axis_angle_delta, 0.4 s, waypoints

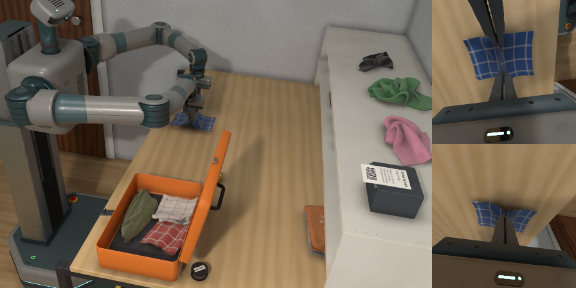R 530 277 52, 1 45 -89, -100 0 0, 3. L 529 372 50, 0 -2 -100, -100 1 0, 4. Base. Camera 871 -1343 1068, -11 81 -57, 98 18 6

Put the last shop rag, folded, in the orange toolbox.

right position: 0.1 -1.8 10.5; rotation: -0.71 0.29 -0.64 0.7; gripper: 0.0
left position: 0.1 -1.9 10.5; rotation: 0.82 0.57 -0.08 0.1; gripper: 0.6
base: 0.0 0.0 0.0
